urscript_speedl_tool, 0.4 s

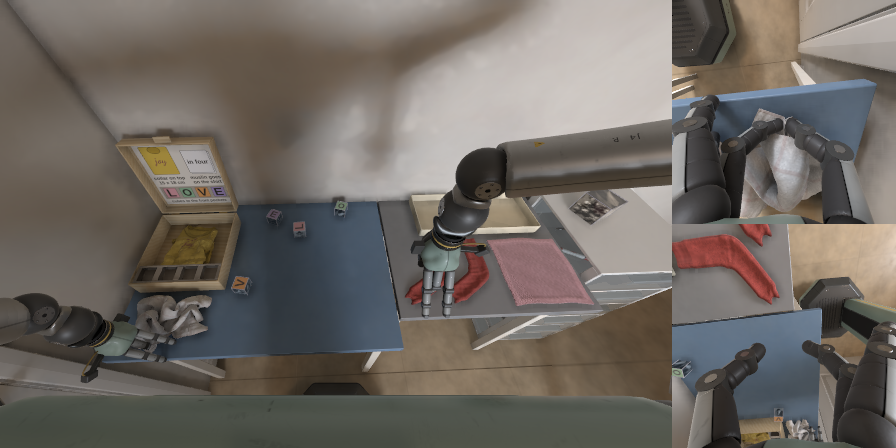R 216 556 279, 0 100 -1, 0 -1 -100, 42, tips 0 -31 145, 23 99 132, 0 29 146, -23 101 131. L -558 781 165, 0 100 4, -99 -1 15, 0, tips 0 10 144, 23 -79 145, 0 -7 144, -23 -85 142. Base. Head 0 52. Camera 1617, 0 79 61, 100 0 0

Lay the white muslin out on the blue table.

speedl(in_tool([0.000, 0.000, 0.000, 0.00, 0.00, 0.00]), a=5) # right
rq_move(170) # right
set_thumb([0.000, 0.000, 0.000]) # right
set_index([0.000, 0.000, 0.000]) # right
set_middle([0.000, 0.000, 0.000]) # right
set_ring([0.000, 0.000, 0.000]) # right
speedl(in_tool([-0.004, 0.001, -0.035, 0.00, 0.02, 0.03]), a=5) # left
rq_move(255) # left
set_thumb([0.000, 0.000, 0.000]) # left
set_index([0.000, 0.000, 0.000]) # left
set_middle([0.000, 0.003, -0.001]) # left
set_ring([0.000, 0.009, 0.003]) # left
set_base([0.000, 0.000, 0.000])
set_head([0.00, 0.00])
